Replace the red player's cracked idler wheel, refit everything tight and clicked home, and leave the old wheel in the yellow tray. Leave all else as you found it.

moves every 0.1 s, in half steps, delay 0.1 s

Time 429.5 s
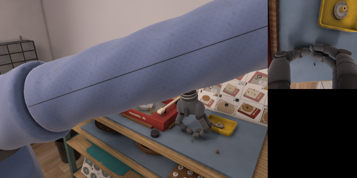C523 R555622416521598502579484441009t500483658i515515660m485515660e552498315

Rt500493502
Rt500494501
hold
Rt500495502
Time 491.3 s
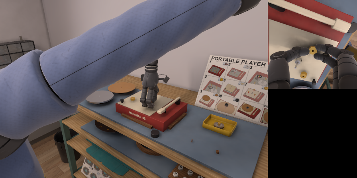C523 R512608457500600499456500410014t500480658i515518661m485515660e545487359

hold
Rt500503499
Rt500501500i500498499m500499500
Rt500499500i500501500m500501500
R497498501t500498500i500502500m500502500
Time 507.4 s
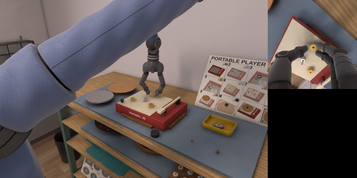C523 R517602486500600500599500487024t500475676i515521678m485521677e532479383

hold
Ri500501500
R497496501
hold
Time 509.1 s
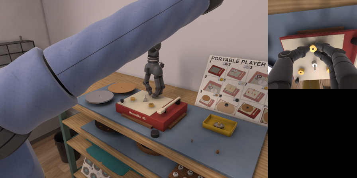C523 R518604487500600500558500418014t500481677i515518678m485516677e537487383

R501496498498600499500e512528503
R499496497498600499500
R499498497498600499500e511526502
R499498497500600500500
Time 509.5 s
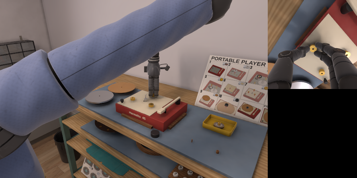C523 R518604487500600500486500401014t500481677i515517678m485516677e540493382

R499498497500598500500
R499498494497598501500e508524503
R498496496497596501500
R498498496498596499500
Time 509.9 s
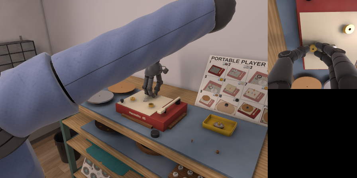C523 R518604487500600500423500436014t500481677i515517678m485516677e542498382

R496498495498594499500e507520500
R496498495499590502500e497492501
R496498495499590502500e496488499
R494496494498594499500
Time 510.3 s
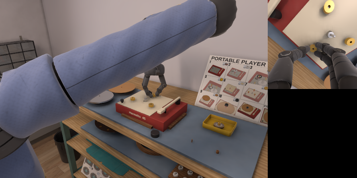C523 R519605487500600500400500500013t500481676i515518678m485516677e543500381

R493496496498596499500e505518503
R492498497500592500500e497494501
R492498497499586502500e497492501
R492496497499586502500e503510502
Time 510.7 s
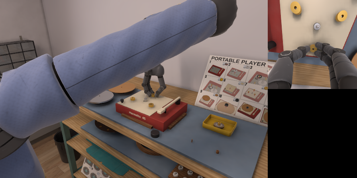C523 R519605486500600500424500565013t500482676i515518678m485517677e543499381

R494496498500586500500e507520500
R493496500500586500500e501506503
R493496500500588500500e495490504
R493496500498592499500
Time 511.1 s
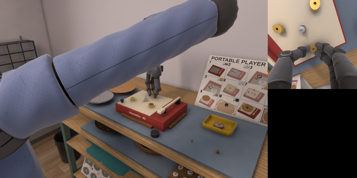C523 R518605486500600500478500598014t500482676i515518678m485517677e543500381

R493496500500594500500e505518503
R494498501500596500500
R494496501500594500500e508526503
R496496502500564500500
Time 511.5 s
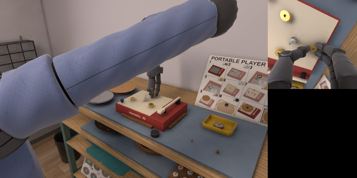C523 R518605486500600500546500589013t500482676i515518678m485517677e543502381

R497496501500526500500
R497496501
hold
Rt500504498i500496498m500498499
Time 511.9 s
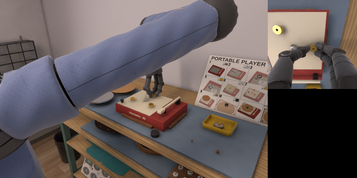C523 R518605486500600500570500572014t500482676i515518678m485517677e544504381

R497496501500498500500t500502499i500498499m500499500e496492502
R497496501500494500500t500499500i500501500m500501500e493484503
R497494501500464500500t500499500i500502500m500502500e493480500
R497494501500428500500t500497500i500503500m500504500
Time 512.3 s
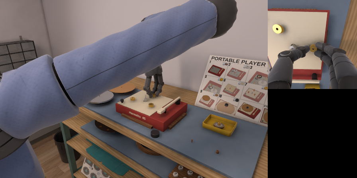C523 R518604486500600500566500575016t500480677i515519678m485517677e543501381

R498496499500408500500t500496500i500504500m500504500e493482500
R498496499502402501500m500504500
R499496497502402501500i500503500m500502500e493482500
R498498499500404500500t500499500
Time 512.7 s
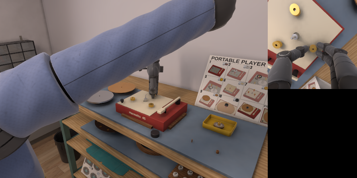C523 R518604486499600500504500600024t500476677i515523678m485522677e542497381

R500498500501404498500t500499500m500501501
R499496502501402498500e491480503
R498496499500402500500
R497496501500404500500e487476505
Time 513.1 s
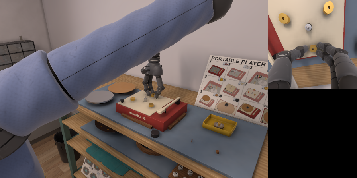C523 R518604486500600500436500577026t500475677i515524678m485523678e539492381

R499498502502404501500
R497498501500404500500e487478505
R497496501501402498500
R496496502501402498500e484474506
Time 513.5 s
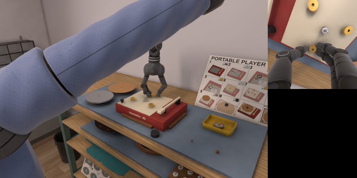C523 R518604486500600499401500515026t500475677i515524678m485523678e536486382

R497498501500402500500
R496496502502400501500e483474508
R496498502502398501500
R497496501501398498500
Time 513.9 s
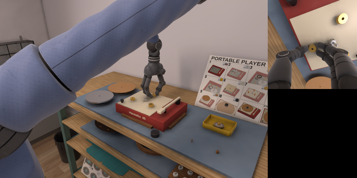C523 R518604487500600500417500444026t500475677i515524678m485523678e533480383

R496498499501398498500e477474509
R494496501502398501500
R496494499502398501500e476472510
R496496499500398500500
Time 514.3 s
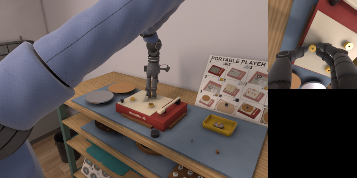C523 R518604487500600500479500402026t500475677i515524678m485523678e528473384

R496498499501400498500
R496498499503400499500e474474509
R496496499502398501500
R495496497500398500500
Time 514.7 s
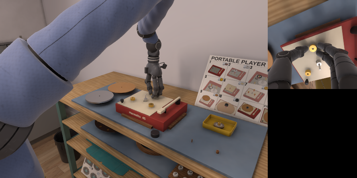C523 R518604487500600500552500414026t500475677i515524678m485523678e522466386

R497496498500398500500
R497498498500398500500e466472515
R498496499502396501500
R496496499502426501500
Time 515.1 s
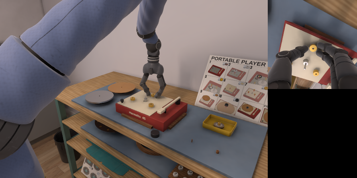C523 R518604486500600500597500475026t500475677i515524678m485523678e514459389

R497496498500468500500
hold
hold
R497500501t500502500i500498500m500498500
